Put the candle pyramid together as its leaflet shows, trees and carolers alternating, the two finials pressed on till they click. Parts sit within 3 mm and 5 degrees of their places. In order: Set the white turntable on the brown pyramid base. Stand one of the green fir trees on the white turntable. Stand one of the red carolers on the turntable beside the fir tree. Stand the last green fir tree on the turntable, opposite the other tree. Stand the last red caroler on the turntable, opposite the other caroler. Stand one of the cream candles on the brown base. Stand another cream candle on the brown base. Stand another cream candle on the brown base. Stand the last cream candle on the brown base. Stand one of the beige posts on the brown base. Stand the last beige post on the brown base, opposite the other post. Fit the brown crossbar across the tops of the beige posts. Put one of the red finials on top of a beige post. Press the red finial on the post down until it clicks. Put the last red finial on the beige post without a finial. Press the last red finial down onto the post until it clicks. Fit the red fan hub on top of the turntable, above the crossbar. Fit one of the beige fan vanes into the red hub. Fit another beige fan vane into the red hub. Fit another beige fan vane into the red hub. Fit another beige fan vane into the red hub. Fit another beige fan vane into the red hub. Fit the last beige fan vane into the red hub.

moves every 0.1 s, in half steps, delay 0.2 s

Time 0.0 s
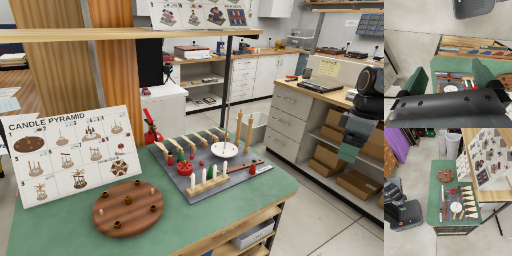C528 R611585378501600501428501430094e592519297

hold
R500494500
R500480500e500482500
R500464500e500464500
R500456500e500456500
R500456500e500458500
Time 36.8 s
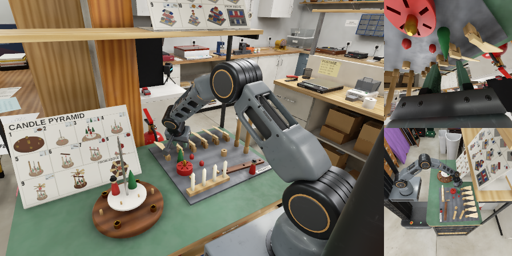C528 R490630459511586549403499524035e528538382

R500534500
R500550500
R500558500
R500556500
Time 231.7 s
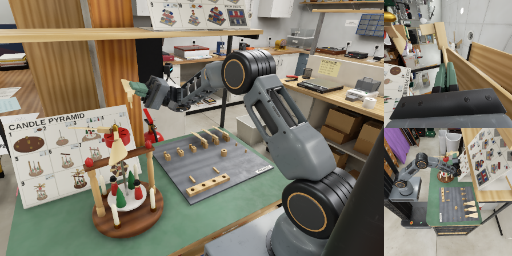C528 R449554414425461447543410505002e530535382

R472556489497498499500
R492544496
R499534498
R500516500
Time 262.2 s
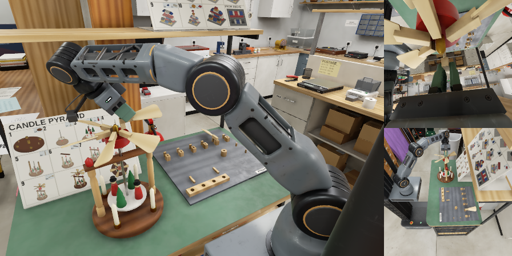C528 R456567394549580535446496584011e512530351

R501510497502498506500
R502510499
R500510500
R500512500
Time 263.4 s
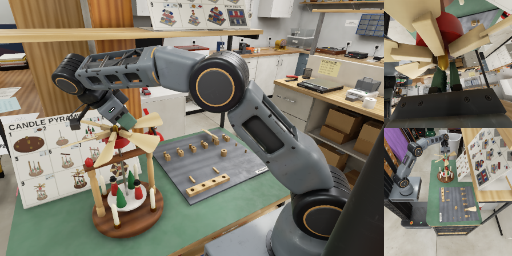C528 R457574394547581537445494584011e514529350

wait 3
R501500502500500500510
R501500502500500500506
hold
hold
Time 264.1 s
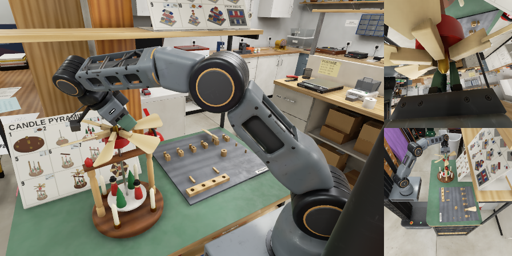C528 R457575394546581537446493584011e514529350

hold
hold
R500496500
R500482500
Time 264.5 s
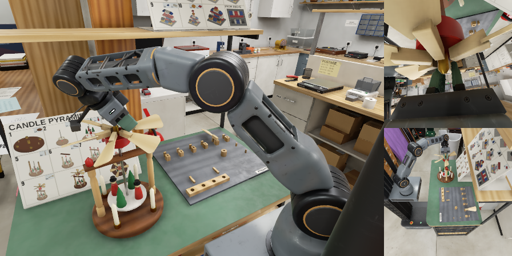C528 R457575394546581537446493584017e514529350

R503468503
R509456514500498500500
R523456532500494500500
R542468561498482501500
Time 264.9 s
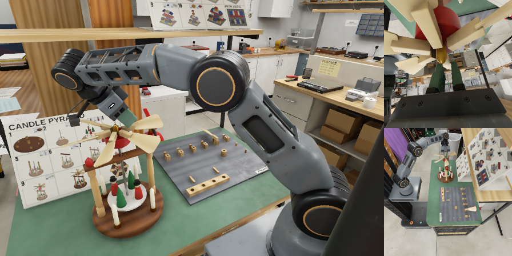C528 R458569395546581537445494583017e515528350

R560482586497468503500
R570498602495456504500
R572510606493448503500
R572524606493444503500
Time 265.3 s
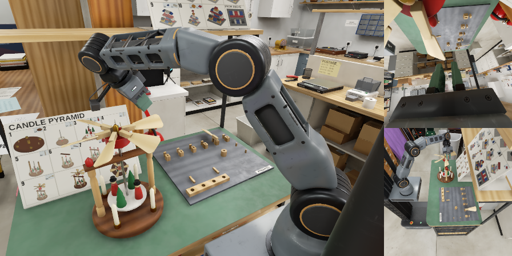C528 R469565412536582544428494569017e527519353

R568534602493444503500
R568544601491444504500
R566552595492444501500
R562560592492444501500
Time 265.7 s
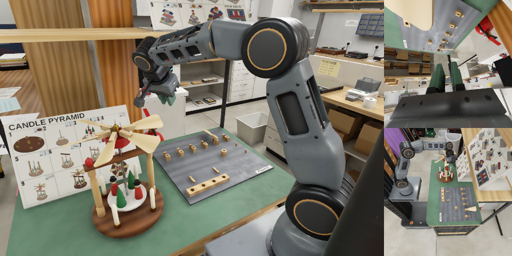C528 R485572435514586549406496534017e540514356

R562570590492444501500
R561576588493444498500
R557578583492444496500
R556582580492444496500
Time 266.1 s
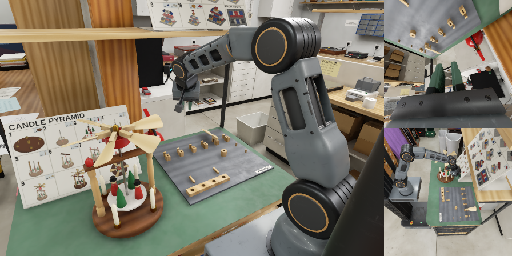C528 R499586455495589546400498492017e546516365

R557586579495448498500
R556586580495458498500
R556584580497470497500
R557588583499482498500
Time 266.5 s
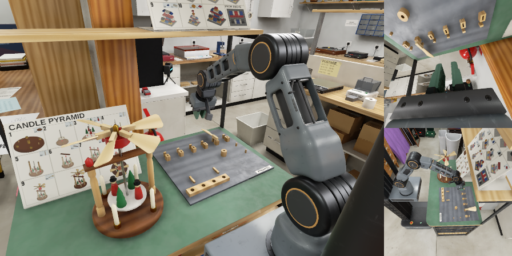C528 R511604472482591536410500456017e549525382

R558588581
R558588581
R553584578
R544578567
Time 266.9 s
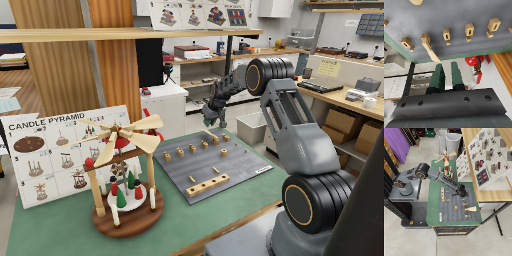C528 R526625492480592534414501449017e552543398

R532566546
R517550523
R504532509
R499516503500500500500
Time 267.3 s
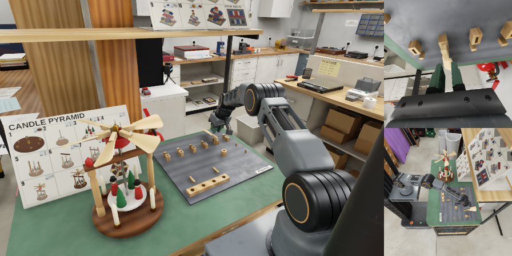C528 R532637501480592534414501449017e556560406

hold
hold
R497510497498502501503
R497520497
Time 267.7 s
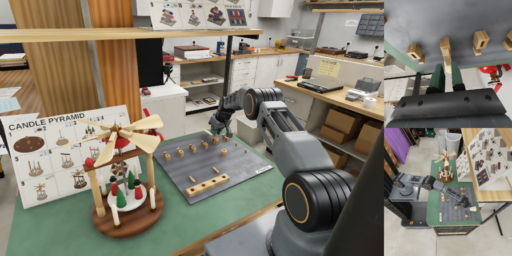C528 R532639501480592534414501449017e555562407

R497524499
R497520499501500502500
hold
hold
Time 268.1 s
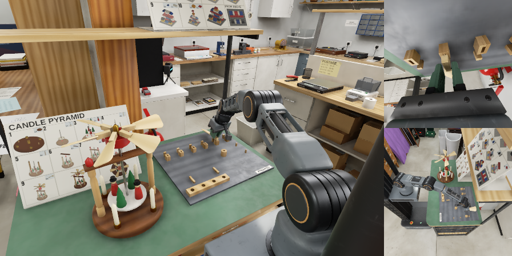C528 R531644501480592534414500450020e555564407

hold
hold
R500502500
hold
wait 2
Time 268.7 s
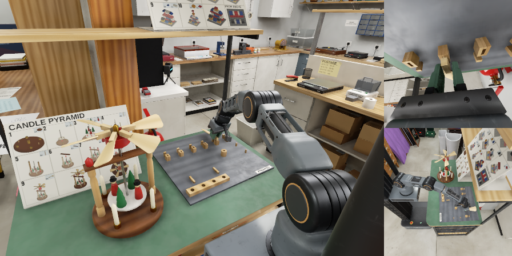C528 R531644500480592534414499450020e555564407

R500500500500500500480
hold
hold
hold
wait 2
